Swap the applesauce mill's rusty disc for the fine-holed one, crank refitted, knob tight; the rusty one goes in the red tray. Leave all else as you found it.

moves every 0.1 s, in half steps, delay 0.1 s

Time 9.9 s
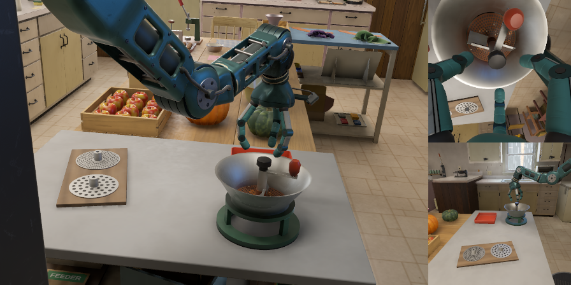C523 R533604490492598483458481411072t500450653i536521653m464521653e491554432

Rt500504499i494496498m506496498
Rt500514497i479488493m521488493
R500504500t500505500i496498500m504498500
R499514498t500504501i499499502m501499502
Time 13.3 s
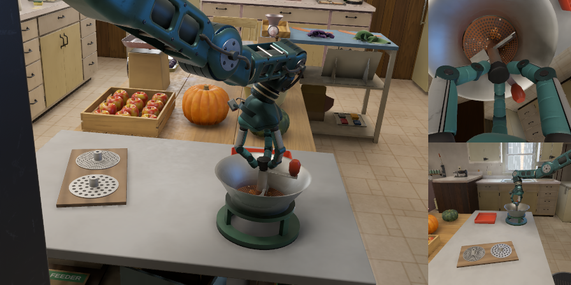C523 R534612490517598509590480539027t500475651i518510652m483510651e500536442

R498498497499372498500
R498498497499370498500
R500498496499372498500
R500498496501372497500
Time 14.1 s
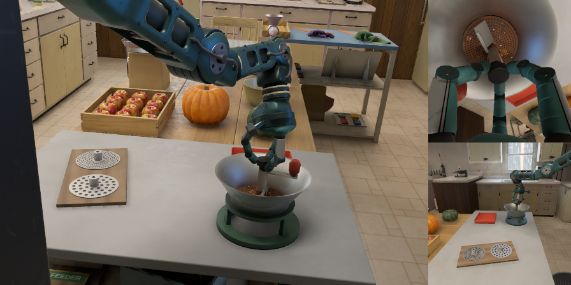C523 R533612490489598517452480585027t500475651i518510652m482510652e494543442

R501498497501370497500
R500498500502372499500
R500498500504372500500
R500498500504372500500
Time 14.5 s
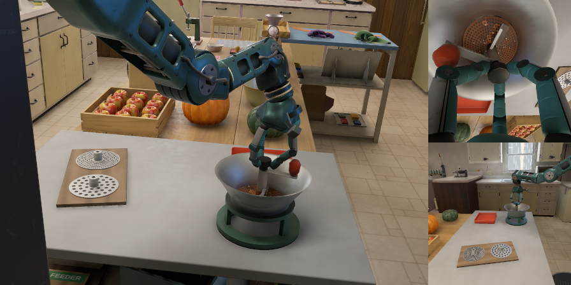C523 R533612490480598502403480516027t500475651i518510652m483510651e490551437

R500498500503388498500
R500498500502410499500
R500498500502444499500
hold
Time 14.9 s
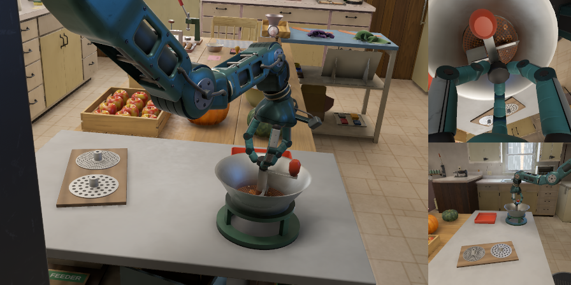C523 R533612490484598488420480443027t500475651i518510652m483510651e489555433

R502498499503494501500
hold
hold
Rt500527486i468481476m531481477
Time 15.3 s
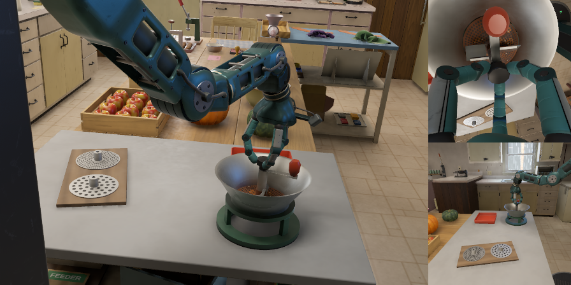C523 R533612490486598487427481434027t500475651i518510652m482510652e489555432

R500496500500502500500t500513495i483490491m516490491
R500496500500506500500t500499500i499500500m501500500
R500494500500510500500i501500500m499500500
R502492499500516500500t500499500i501501500m499501500
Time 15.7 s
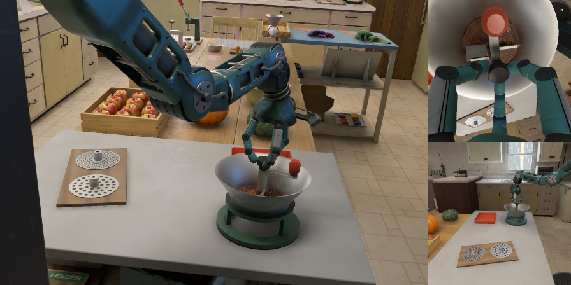C523 R533612490486598488426481436030t500473652i519511652m481511652e489556432

R502492499500534500500t500499499i501501499m499501499
R500494500500556500500t500497499i502501499m498501499
R499498498498586501500t500495500i506504500m494504499
R501500497498610501500m494504500
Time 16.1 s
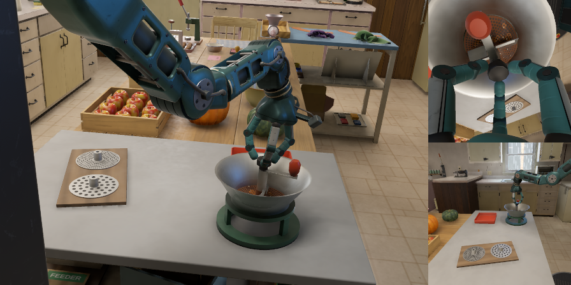C523 R533611490482598494407481469038t500470651i522513652m478513652e489554434

R501500497500624500500t500499501i505503501
R500500500500628500500m498501501
R497500499500628500500
R498498501500628500500
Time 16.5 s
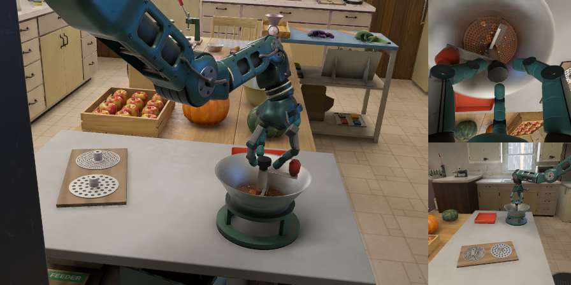C523 R533611490482598509412480543045t500469652i527515653m473516652e490551437

R499500498500626500500
R499500498498626501500
R499500498498628501500
R498498501498628501500
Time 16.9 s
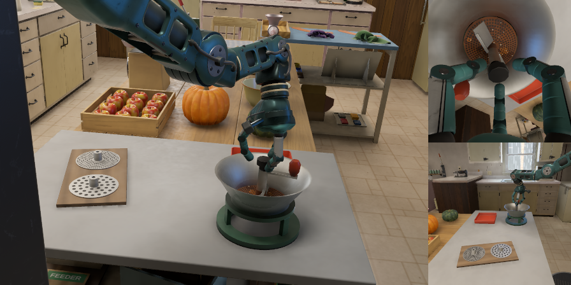C523 R533611490495598519478480596046t500469652i527515653m473516653e494543441

R497500499500628500500
R500500500500626500500
R499500498500626500500
R501498502500628500500
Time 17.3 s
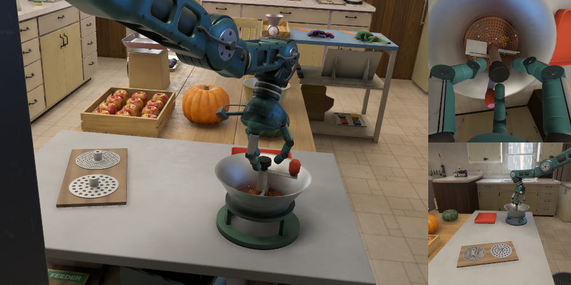C523 R533611490514598514569480570046t500469652i527515653m473516653e498536443

R500500500498628501500
R501500502501628502500
R501500502501626502500
R500500500500626500500
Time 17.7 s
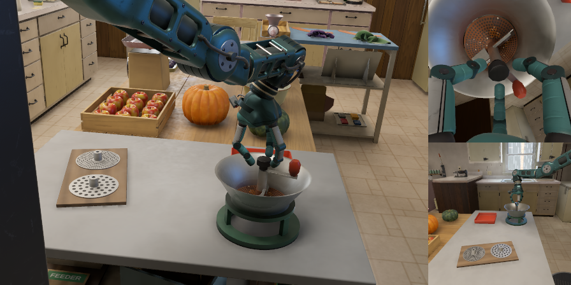C523 R533611490519598498598481489046t500469652i527515653m473516653e498542438

R500500500500628500500
R500502500500628500500
R500500500500628500500
R501500502500626500500
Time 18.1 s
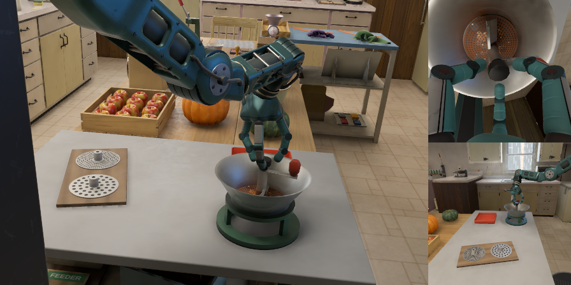C523 R534611490512598485561481423046t500469652i527515653m473516653e496549435

R500504500502626499500
R502506499502624499500
R500506500500602500500
R501504502500576500500
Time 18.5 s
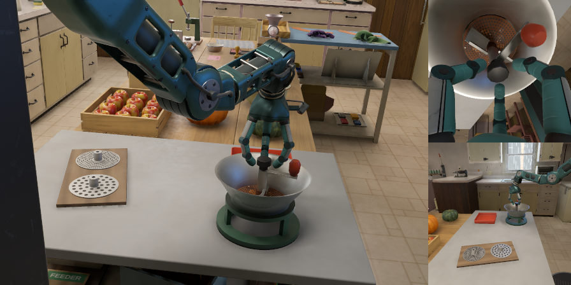C523 R534611490496598481481481404046t500469652i527515653m473516653e492554432

R498504501500542500500
hold
hold
R500498500
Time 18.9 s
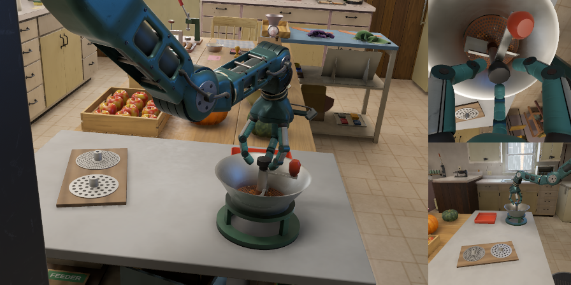C523 R533612490491598483457481412046t500469652i527515653m473516653e490555432

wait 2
R500500500500498500500t500504500i495497500m504497500
R500500500500496500500
R500500500500496500500t500504500i495497500m505497500
R500500500500494500500t500504500i495497500m505497500
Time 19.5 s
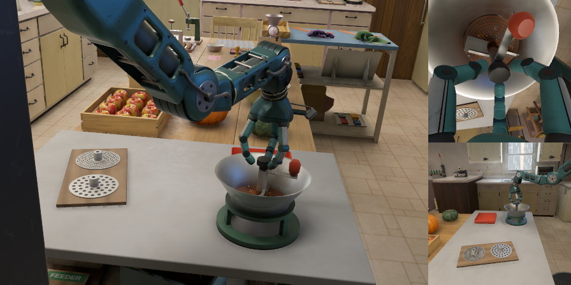C523 R533612490492598483459481411038t500472652i523513653m476514653e491555432

R500500500500492500500t500504500i495497500m505497500
R500500500500488500500t500499500i495497500m505497500
R499500498500470500500t500501500i498499499m501499500
R497500499500446500500t500509497i489494495m509495495
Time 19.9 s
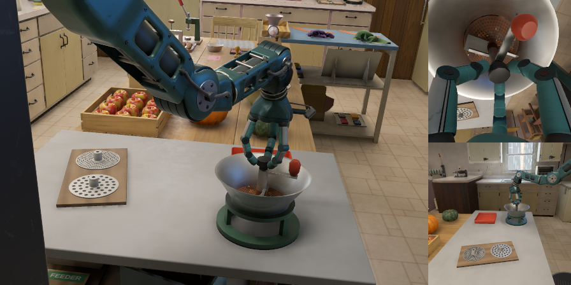C523 R533612490493598482465481408032t500473653i520512654m480511653e491555432

R497500499500414500500t500517493i481489489m518490489
R497500499500388500500t500521490i475485484m524486485
R497500499500376500500t500519492i478487487m520488488
R497498499500372500500t500520491i476486485m522487487
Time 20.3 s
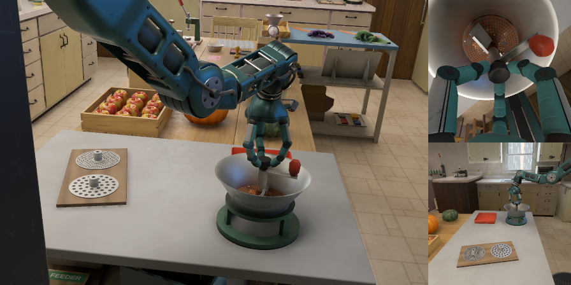C523 R533612490506598482527481406028t500475652i519511652m482510652e493553432

R496498497500372500500i476485485
R496498497498372501500
R498498497498374501500i476485485
R498498497498372501500
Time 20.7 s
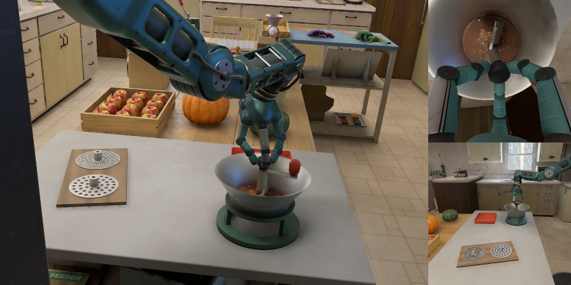C523 R534612490518598493591480463028t500476652i519511652m482510652e497547436

R498498497500374500500
R498498497500374500500
R498498497500372500500
R498498497499372498500
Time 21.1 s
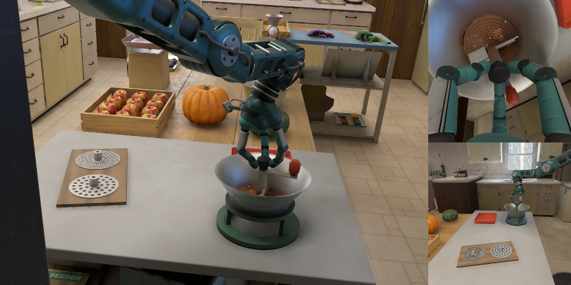C523 R534612490517598510586480547028t500476652i519511652m482510652e499538441

R499498498499372498500
R499498498499372498500
R499498498499372498500
R501498497499372498500
